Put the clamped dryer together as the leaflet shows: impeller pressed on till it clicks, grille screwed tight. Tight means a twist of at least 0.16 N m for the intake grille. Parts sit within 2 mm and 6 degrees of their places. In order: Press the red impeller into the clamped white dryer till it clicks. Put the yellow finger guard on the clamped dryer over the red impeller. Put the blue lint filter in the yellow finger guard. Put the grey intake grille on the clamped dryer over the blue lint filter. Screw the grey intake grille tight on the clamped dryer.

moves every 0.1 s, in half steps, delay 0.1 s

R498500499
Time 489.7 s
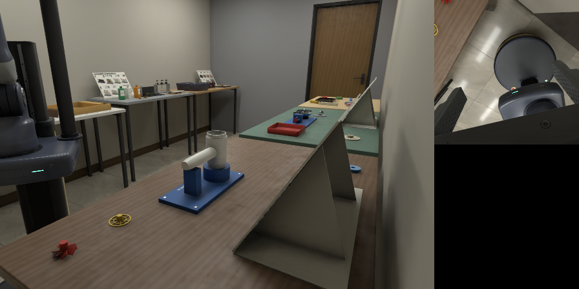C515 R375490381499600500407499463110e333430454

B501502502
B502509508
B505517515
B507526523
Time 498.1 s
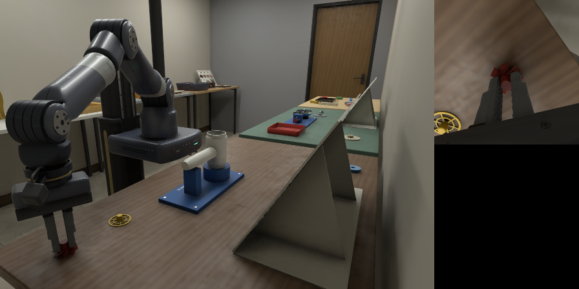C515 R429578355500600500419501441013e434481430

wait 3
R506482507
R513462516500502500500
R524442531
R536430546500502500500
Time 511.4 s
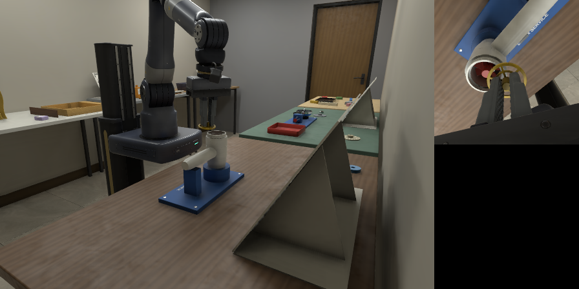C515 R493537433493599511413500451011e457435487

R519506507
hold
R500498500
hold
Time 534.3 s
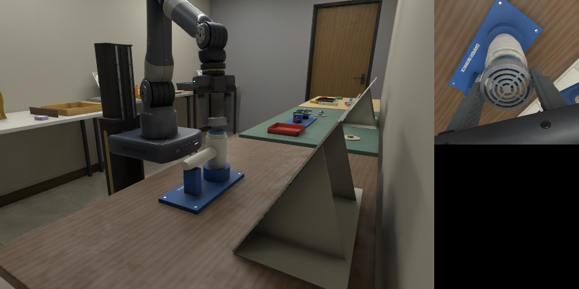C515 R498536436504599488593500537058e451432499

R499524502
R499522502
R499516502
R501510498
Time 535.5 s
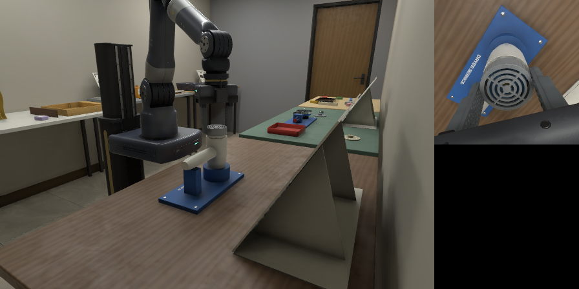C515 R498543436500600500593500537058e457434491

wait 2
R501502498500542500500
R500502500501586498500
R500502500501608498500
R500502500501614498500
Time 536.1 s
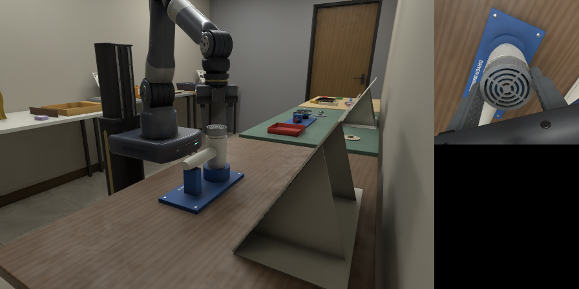C515 R498543436500600500600500508058e457434491

R498502499501614498500
R498502499501616498500
R498502499501618498500
R498502499501618498500
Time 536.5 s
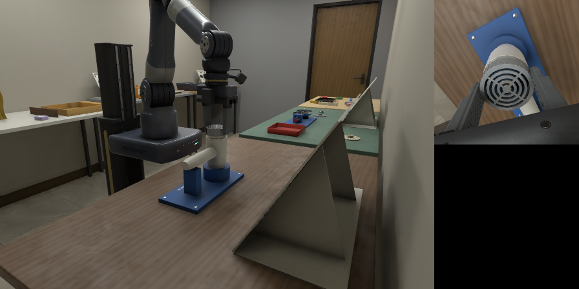C515 R498543436500600500570500429058e457434491

R498502499503620499500
R498502499502616501500
R497502501502618501500
R497502501503618499500
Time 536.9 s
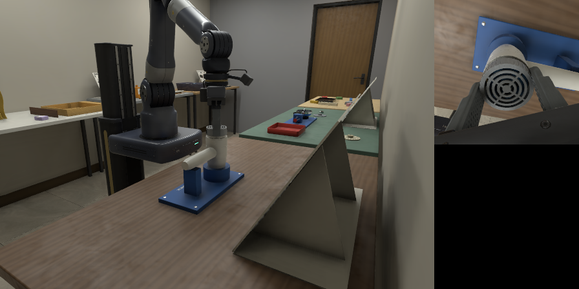C515 R498543436500600500490500401058e457434490

R497502501503616499500
R497502501503616499500
R497502501503616499500
R497502501503618497500
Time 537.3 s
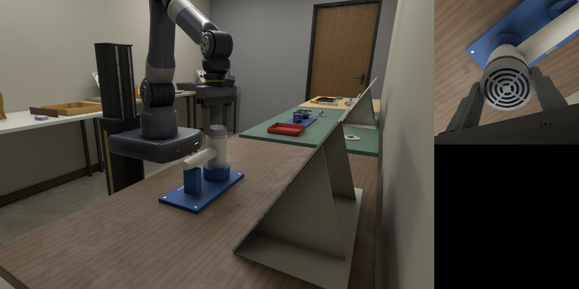C515 R498543436499600499417499445058e457434490

R497502501503618497500
R499502502501620496500
R499502502501620498500
R499502502501620498500
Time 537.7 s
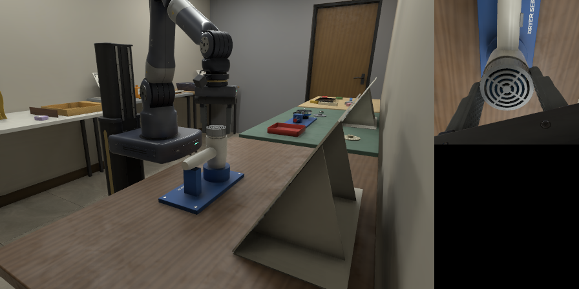C515 R498543436500600500404500529058e457434490

R499502502501616498500
R499502502501616498500
R499502502501616498500
R499502502501618498500
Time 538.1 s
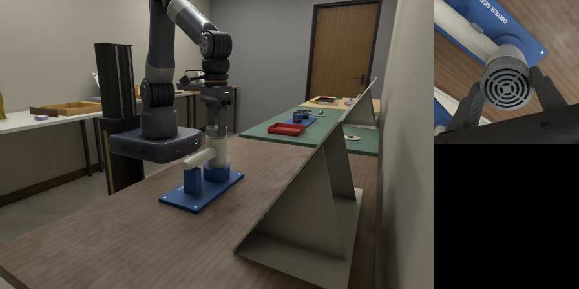C515 R498543436500600500462500592058e457434490

R500502500501618498500
R500502500501612498500
R500502500500586500500
R500502500500552500514
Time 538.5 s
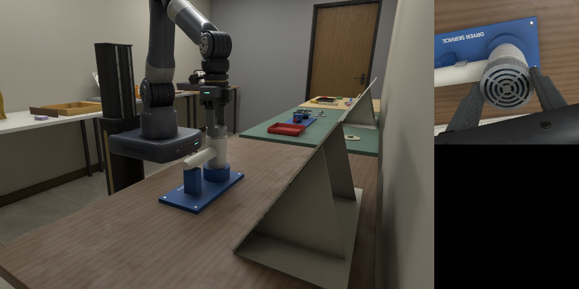C515 R498543436500600500547500588058e457434490

R500502500501526498508
hold
hold
R499500502500494500500
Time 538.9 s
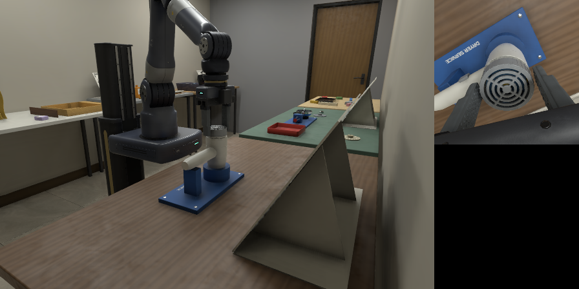C515 R498544436500600500567500574066e457434490

R500500500500458500500
R500498500500418500500
R498498499500394500500
R498500499498388499500
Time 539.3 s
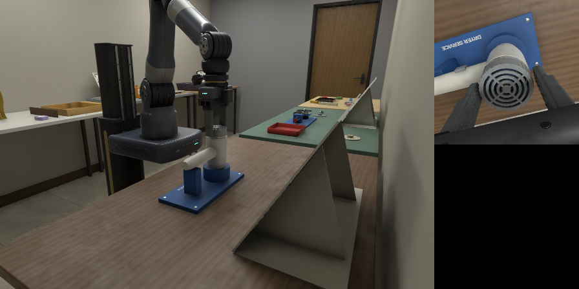C515 R498544436500600500540500592066e457434490

R498500499498384499500
R500500500497384501500
R500500500499382502500
R499500502500380500500
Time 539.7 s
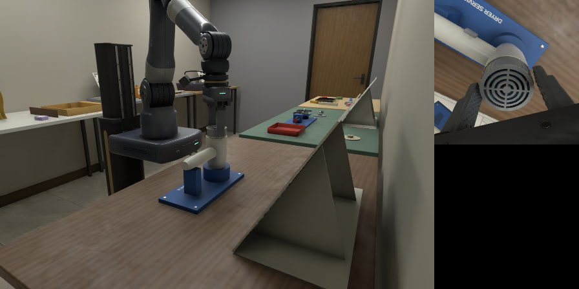C515 R498544436500600500457500590066e457434490

R500498500500380500500
R498498499498380499500
R498500499498382499500
R499500502500382500500
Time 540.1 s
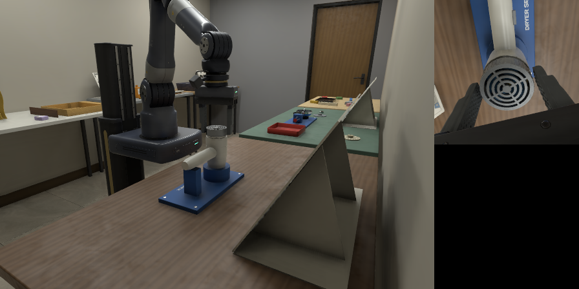C515 R498544436500600500402500521066e457434490

R499500502499384502500
R500500500497384501500
R498500499498382499500
R498498499500382500500
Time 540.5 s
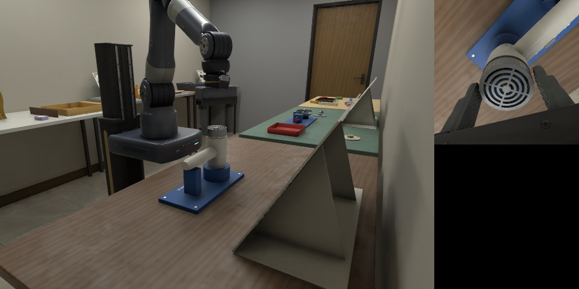C515 R498544436500600500422500438066e457434490

R500498500500388500500
R500500500500402500500
R497500501500442500500
hold
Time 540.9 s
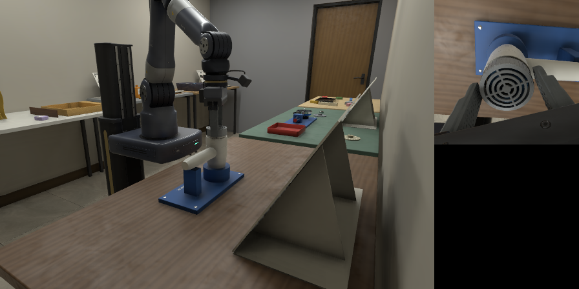C515 R498544436500600501494501400066e457434490

hold
R500500500
R500500500500500500484
hold
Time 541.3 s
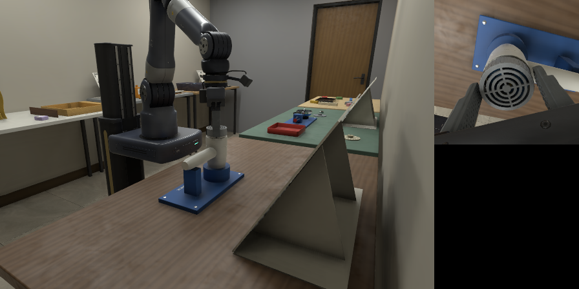C515 R498544436500600501502501400066e457434490

hold
hold
R500498500500506500500
R500500500500540500500
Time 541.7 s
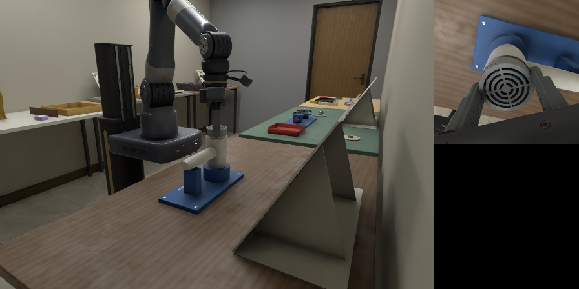C515 R498544436500600501502501400059e457434490

R500500500500578500500
R500500500500600500500
R500500500500608500500
R500500500500612500500
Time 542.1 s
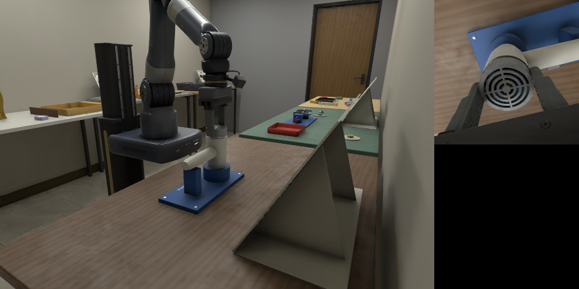C515 R498544436500600500445500417058e457434490

R500500500502610501500
R500500500503610499500
R500500500501610498500
R500500500501610498500
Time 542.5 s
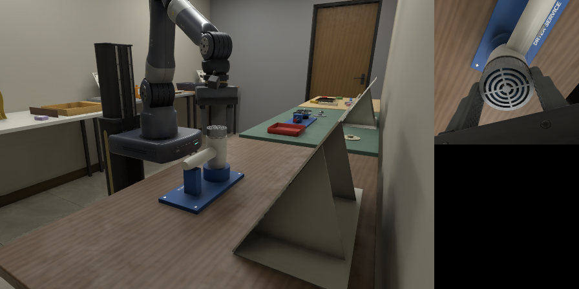C515 R498544436500600500401500486059e457434490

R498500499503612499500
R498500499503614499500
R498500499501614498500
R498500499500612500500
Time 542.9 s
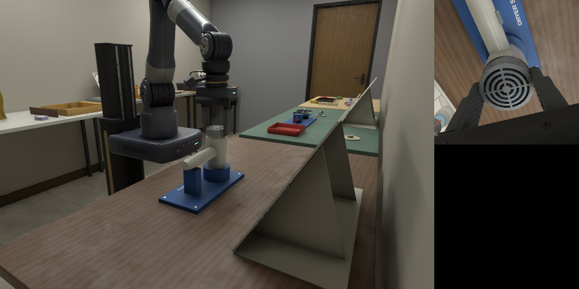C515 R498544436500600500424500565059e457435490

R498500499500610500500
R497500501501612498500
R497500501501614498500
R497500501502612501500
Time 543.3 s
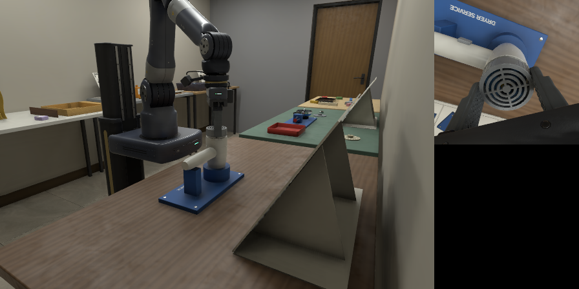C515 R498544436500600500498500600059e457434490

R497500501502608501500
R497500501503580499500
R497500501503550499514
R497498501503524499507
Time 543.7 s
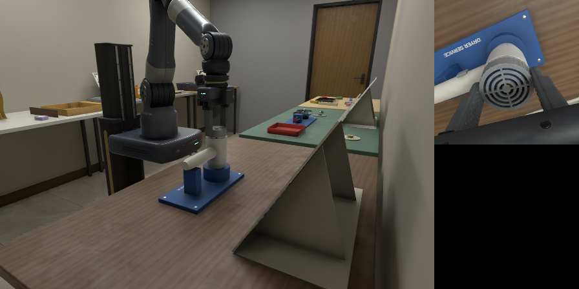C515 R498544436500600499562501578058e457434490

hold
R500500500500502500500
R500500500500494500500
R500500500500456500500
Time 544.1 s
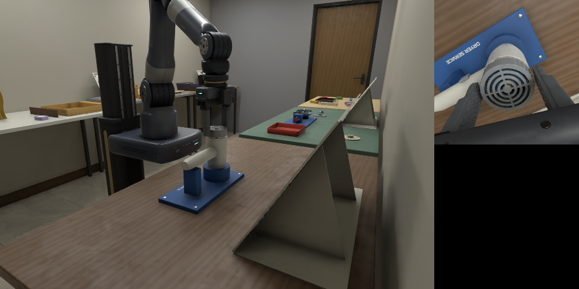C515 R498544436500600500567500574065e457434490

R500500500500418500500
R500500500498396499500
R500498500498386499500
R499498502500380500500
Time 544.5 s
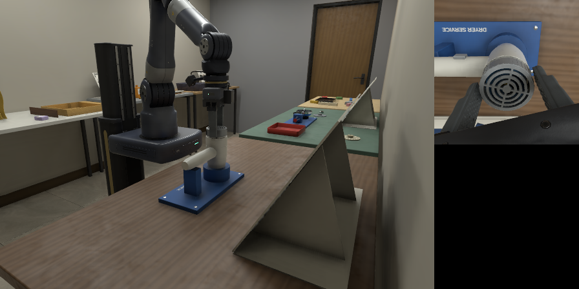C515 R498544436500600500510500600066e457435490

R499500502500382500500
R498500499500380500500
R498500499498382499500
R498500499498382499500
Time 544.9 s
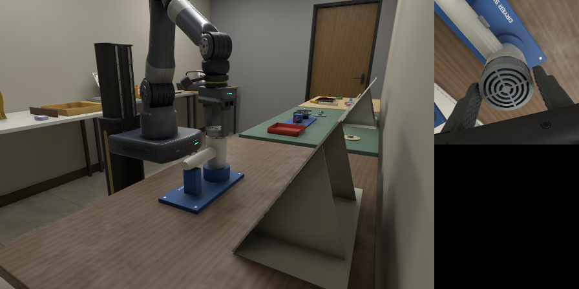C515 R498544436500600500428500570066e457435490

R500498500500384500500
R500498500499384502500
R500500500497380501500
R497500501498382499500
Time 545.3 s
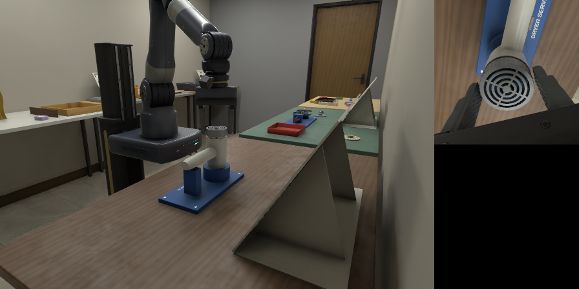C515 R498544436500600500401500488066e457435490

R497500501500382500500
R500500500500384500500
R500500500500382500500
R498498499498380499500
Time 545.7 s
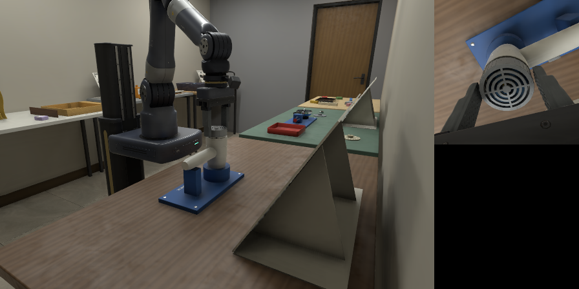C515 R498544436500600500448501415066e457435490

R498498499498384499500
R499500502497382501500
R500500500497382501500
R500500500500390500500
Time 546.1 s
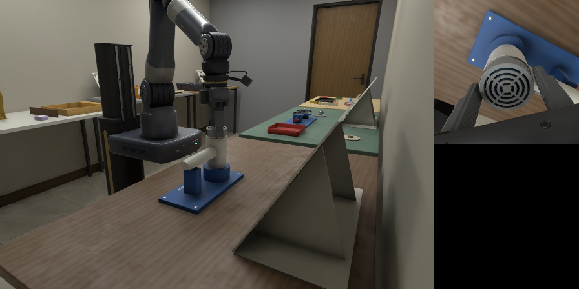C515 R498544436500600500533500406066e457434490

R498500499500400500484
R498498499500442500500
hold
hold
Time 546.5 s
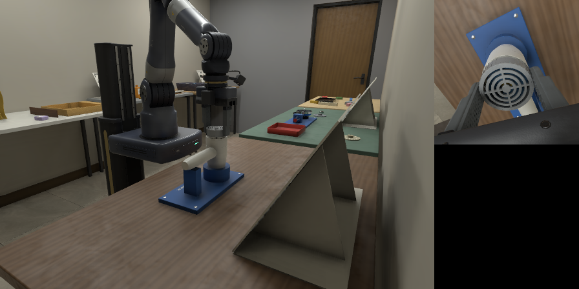C515 R498544436500600501580500440059e457435490

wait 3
R499498502
hold
hold
R499498502500540500500
R499498502500582500500
R499498502500600500500
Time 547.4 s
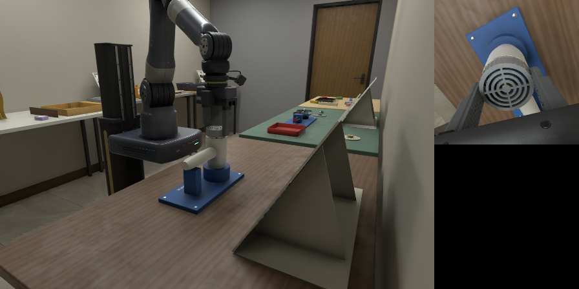C515 R498544436500600500571500430058e457435490

R499498502500610500500
R499498502502612501500
R499498502503614499500
R499498502501612498500
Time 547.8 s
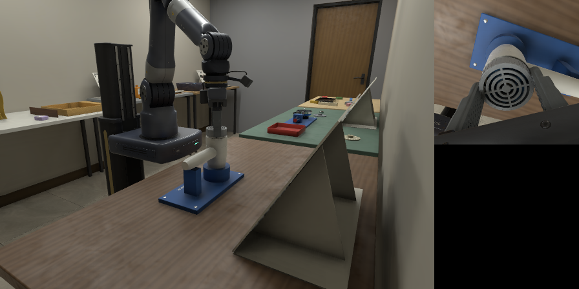C515 R498544436500600500499500400058e457434490

R499498502503614499500
R499498502503612499500
R499498502503614499500
R499498502503612499500
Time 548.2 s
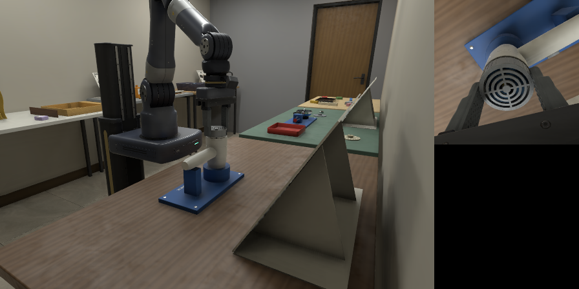C515 R498544436500600499424499435058e457434490

R499498502501614496500
R499498502501614496500
R497498501501614496500
R497498501501614496500
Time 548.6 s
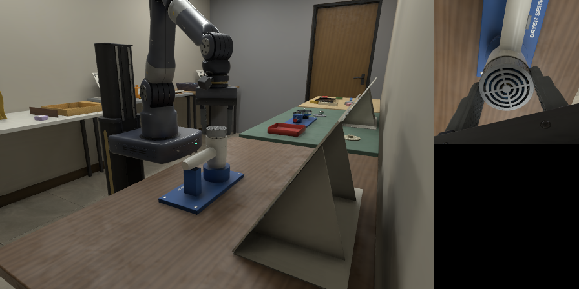C515 R498544436499600500401499515058e457435490

R497498501501612498500
R497498501501612498500
R497498501501612498500
R497498501501612498500
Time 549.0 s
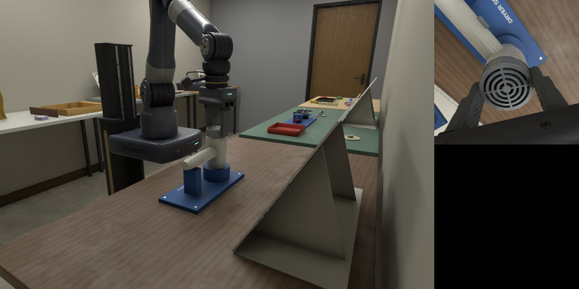C515 R498544436499600500447499585058e457435490

R497498501501614498500
R497498501501612498500
R497498501500608500500
R497498501500582500500
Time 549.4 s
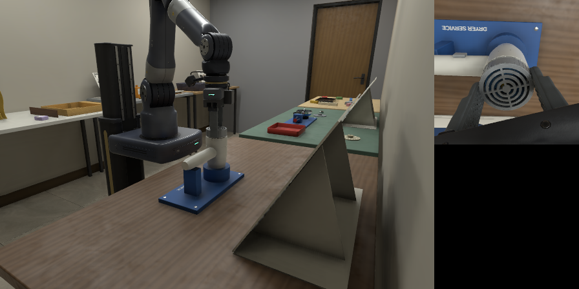C515 R498544436500600500529500596058e457435490

R497498503501552498514
R497498503500524500508
R497498501500508500500
hold
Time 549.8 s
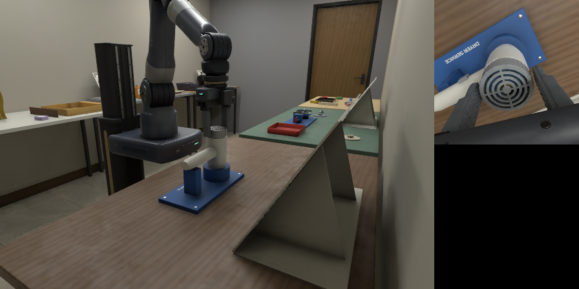C515 R498544436500600500567500574066e457434490

R500500500500492500500
R500500500500458500500
R500498500500418500500
R498498499500394500500
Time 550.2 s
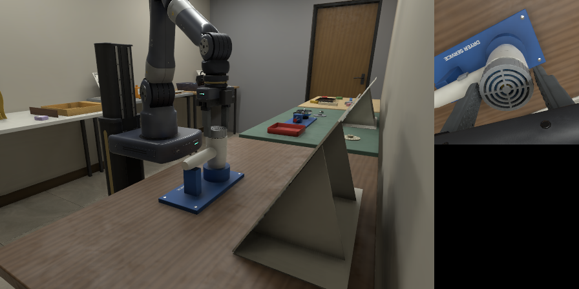C515 R498544436500600500557500582066e457434490

R498500499500386500500
R500500500498382499500
R499500502498382499500
R499498502500380500500
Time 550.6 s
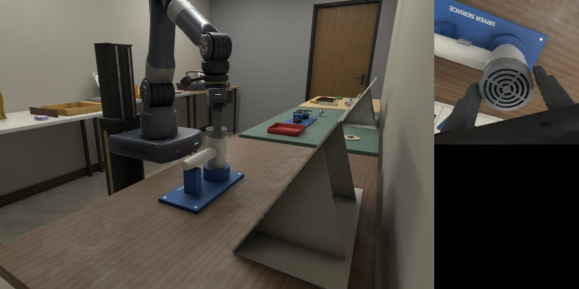C515 R498544436500600500477500597066e457434490

R498498499500380500500
R498500499498382499500
R500500500498384499500
R500500500499380502500
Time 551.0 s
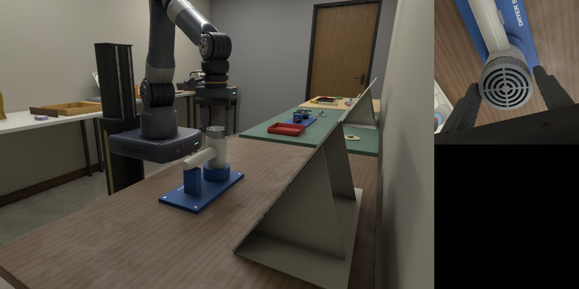C515 R498544436500600500410500543066e457434490

R498500499499382502500
R497500501498382499500
R499498502498380499500
R500498500500382500500
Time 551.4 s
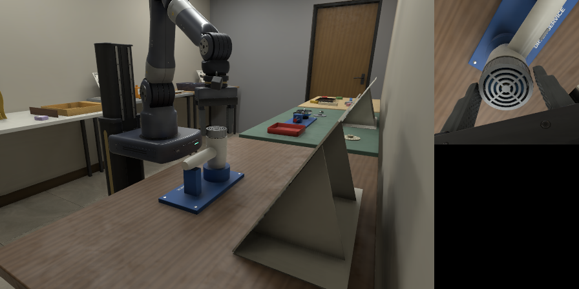C515 R498544436500600500410500455066e457434490

R500500500500382500500
R498500499498384499500
R498500499497382501500
R500500500497382501500
